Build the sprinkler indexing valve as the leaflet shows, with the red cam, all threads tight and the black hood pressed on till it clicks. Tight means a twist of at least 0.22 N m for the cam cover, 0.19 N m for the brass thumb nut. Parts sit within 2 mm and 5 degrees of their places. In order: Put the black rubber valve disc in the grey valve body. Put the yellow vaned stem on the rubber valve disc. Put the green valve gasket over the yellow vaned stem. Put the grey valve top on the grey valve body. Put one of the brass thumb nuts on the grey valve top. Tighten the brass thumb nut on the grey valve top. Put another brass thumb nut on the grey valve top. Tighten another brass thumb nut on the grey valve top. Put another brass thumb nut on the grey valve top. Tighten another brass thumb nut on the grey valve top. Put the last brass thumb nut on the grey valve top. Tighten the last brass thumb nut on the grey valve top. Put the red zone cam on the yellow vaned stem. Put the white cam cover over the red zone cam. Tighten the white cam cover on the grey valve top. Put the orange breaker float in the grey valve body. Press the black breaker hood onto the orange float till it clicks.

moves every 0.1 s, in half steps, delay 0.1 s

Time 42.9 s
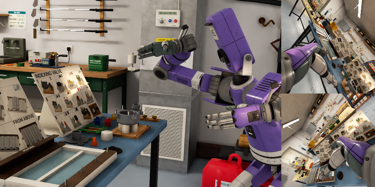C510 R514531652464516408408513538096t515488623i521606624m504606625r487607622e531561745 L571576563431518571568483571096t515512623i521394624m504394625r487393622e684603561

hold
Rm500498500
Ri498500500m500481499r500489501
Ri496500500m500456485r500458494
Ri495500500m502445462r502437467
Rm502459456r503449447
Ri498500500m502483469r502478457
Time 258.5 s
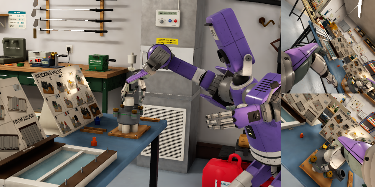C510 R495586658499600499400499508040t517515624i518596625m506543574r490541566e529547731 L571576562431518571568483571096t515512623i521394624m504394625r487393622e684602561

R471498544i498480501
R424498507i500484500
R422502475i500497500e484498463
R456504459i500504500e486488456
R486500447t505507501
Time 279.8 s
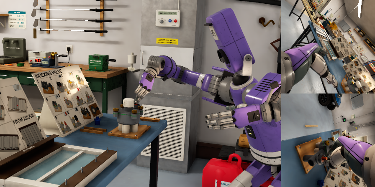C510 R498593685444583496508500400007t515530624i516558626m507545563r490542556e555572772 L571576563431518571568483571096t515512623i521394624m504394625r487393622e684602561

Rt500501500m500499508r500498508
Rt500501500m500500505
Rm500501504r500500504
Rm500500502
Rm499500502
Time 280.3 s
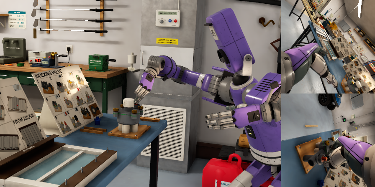C510 R498593685444583496508500400011t515528624i515565626m507544571r490540565e555572772 L571576563431518571568483571096t515512623i521394624m504394625r487393622e684602561

Rm499500502
Rm500500502
R500488500
R500464500m500500501
R500440500
R500428500
R500432500
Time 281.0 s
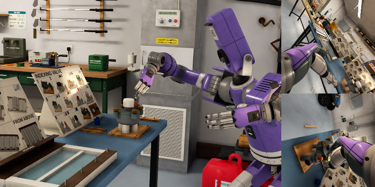C510 R498586685444583496508500400011t515528624i515565626m506544574r490540566e554571771 L571576563431518571568483571096t515512623i521394624m504394625r487393622e684602561

R500442500
R500460500
hold
hold
hold
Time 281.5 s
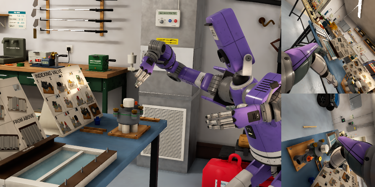C510 R498574685444583495508500400011t515528624i515565626m506544574r490540566e550567768 L571576563431518571568483571096t515512623i521394624m504394625r487393622e684602561

R500500500
hold
B502502500
B506506500
B511510500
B516515500
B520519500
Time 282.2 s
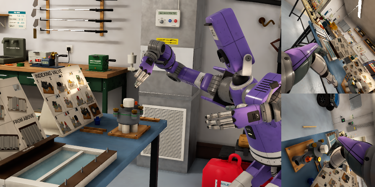C510 R497574682444583495508500400011t515528624i515565626m506544574r490540566e549567765 L570576560431518570568483571096t515512623i521394624m504394625r487393622e683602558

B524523500
B527525500
B531529500
B534531500
B537534500
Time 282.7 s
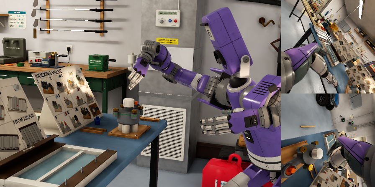C510 R490574666444583496508500400011t515528624i515565626m506544574r490540566e542567748 L563576543431518570568483571096t515512623i521394624m504394625r487393622e676602542

B539536500
B540538500
B541539500
B542539500
B542540500
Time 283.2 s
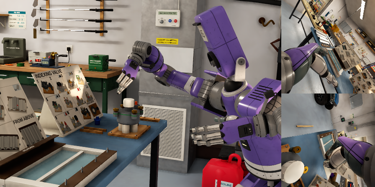C510 R479574640444583496508500400011t515528624i515565626m506544574r490540566e532567722 L552576517431518571568483571096t515512623i521394624m504394625r487393622e666602516

B541539500
B541538500
B540537500
B538535500
B535533500
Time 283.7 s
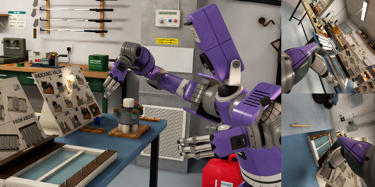C510 R468574612444583496508500400011t515528624i515565626m506544574r490540566e520567695 L541576490431518571568483571096t515512623i521394624m504394625r487393622e654602488

B532530500
B529528499
B526524499
B522520500
B517516501
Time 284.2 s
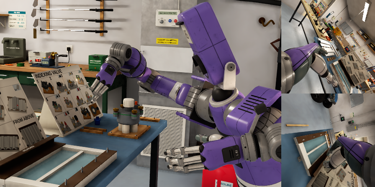C510 R459574591444583496508500400011t515528624i515565626m506544574r490540566e512567674 L532576469432518571569483571096t515512623i521394624m504394625r487393622e646602467

B513513500
B508508500
B504504500
hold
hold
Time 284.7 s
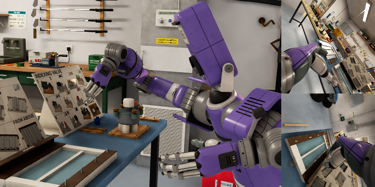C510 R456574583444583496508500400011t515528624i515565626m506544574r490540566e509567666 L529576461431518571569483571096t515512623i521394624m504394625r487393622e643602459

hold
hold
R490500508497516497500t500498500i500501500
R481500518495530495500t500493500i500507500
R478500523493538494500t500487500i500513500
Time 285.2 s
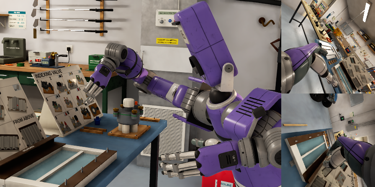C510 R456574584444583497504499400012t515528624i515566626m506544574r490540566e509567666 L529576461431518571569483571096t515512623i521394624m504394625r487393622e643602460

R478500523493538494500t500485500i499515500
R478500523493538494500
R478500523493538494500i500505500
R478500523493538494500
R476500523493536494500
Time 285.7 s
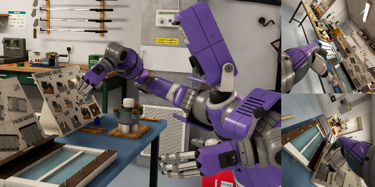C510 R450574591451586510470494405036t515512624i515582626m506544574r490540566e509568667 L529576461431518571569483571096t515512623i521394624m504394625r487393622e643602460

R476500523493536494500
R478500523495538495500
R478500523495538495500
R476500523493538494500
R475500525493538494500
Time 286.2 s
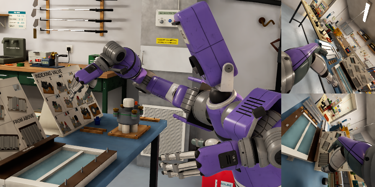C510 R444574597461590520439491421037t515511624i515582626m506544574r490540566e507567665 L529576461431518571568483571096t515512623i521394624m504394625r487393622e643602460

R476500523495538495500
R475500525495538495500e490488489
R475500525493538494500
R475498525493538494500
R475502525493536494500
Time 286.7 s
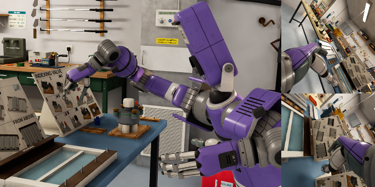C510 R438574604474593525416491447037t515511624i515582626m506544574r490540566e505565662 L529576461431518571569483571096t515512623i521394624m504394625r487393622e643602460

R475502525495536495500
R477500525493538494500
R477500525493538494500
R475500525495538495500
R475502525495538495500
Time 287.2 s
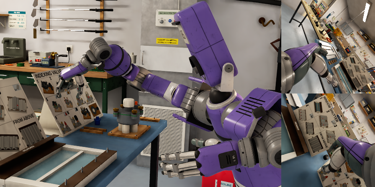C510 R432574611489596525402494479037t515511624i515582626m506544574r490540566e501563658 L529576461431518571568483571096t515512623i521394624m504394625r487393622e643602460

R475502525493538494500
R474502525493538494500e486486480
R471504526495534495500
R452514538497524497500
R433528550
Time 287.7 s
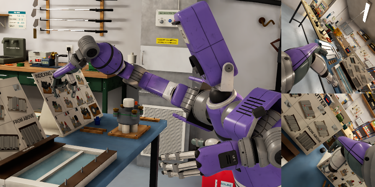C510 R426575617502598521401500513037t515511624i515582626m506544574r490540566e496560653 L529576461431518571569483571096t515512623i521394624m504394625r487393622e643602460

R418542550500504500500
R414552543
R410562534
R413566528
R420574526
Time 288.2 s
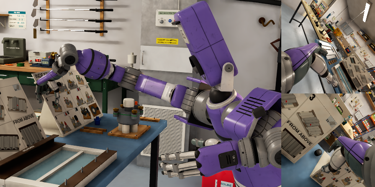C510 R406586628505598520402501519037t515511624i515582626m506544574r490540566e491563646 L529576461431518571568483571096t515512623i521394624m504394625r487393622e643602460

R429578522
R444584517e480524464
R462580512
R478566507
R489548502
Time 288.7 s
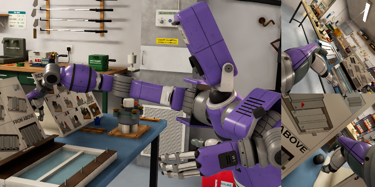C510 R389607634505598520402501519037t515511624i515582626m506544574r490540566e484569634 L529576461431518571568483571096t515512623i521394624m504394625r487393622e643602460

R496528501
hold
hold
hold
R499516498500498500500
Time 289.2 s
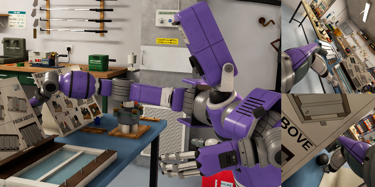C510 R388613634504598520402500519037t515511624i515582626m506544574r490540566e484572634 L529576461431518571569483571096t515512623i521394624m504394625r487393622e643602460

R499530498
R498534500
R500524500500500502500
R500514500
hold
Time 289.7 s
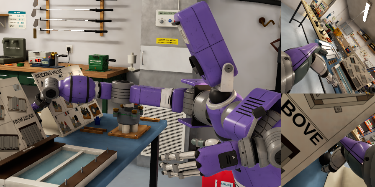C510 R388620634503598520402500518037t515511624i515582626m506544574r490540566e484574634 L529576461431518571569483571096t515512623i521394624m504394625r487393622e643602460

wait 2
Rt500507500i500495500
Rt500513500i500490500
Ri500488500
Rt500504499i500496499
Rt501512498i501488497m500500498r500500498
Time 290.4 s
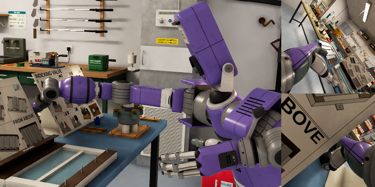C510 R388620634503598520402500518024t515520624i515575626m506544574r490540566e484575635 L529576461431518571569483571096t515512623i521394624m504394625r487393622e643602460

Rt502523494i503478494m500500497r500500497
Rt503528492i504473492m500500497
Rm500500497r500500497
Rt503528492i503472492m500500497r500500497
Rm500500497
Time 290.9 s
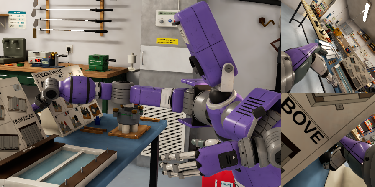C510 R388620634503598520402500518022t515522624i517574625m506544571r490540562e484575635 L529576461431518571569483571096t515512623i521394624m504394625r487393622e643602460

Rm500500497r500501497
hold
Rm500500497r500501497
R502484499
R505458497m500500497r500501498
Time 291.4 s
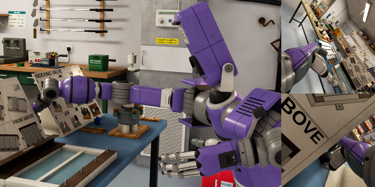C510 R388620634503598520402500518022t515522624i517573625m506544566r490541558e484575635 L529576461431518571569483571096t515512623i521394624m504394625r487393622e643602460

R510428494
R519404490
R532396487t504528492m500501499r500501499e514454520 Le498500500
R545400484e520458529
R558408481e526468537
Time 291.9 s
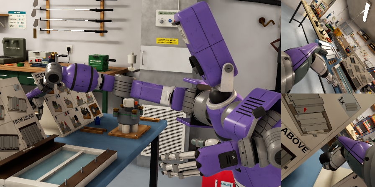C510 R392601632503598520402499518022t515522624i517573625m506544563r490543556e486567638 L529576461431518571569483571096t515512623i521394624m504394625r487393622e643602459

R571414478e526470539
R579420478
R583426479500500498500
R591434491
R596450513500498498500
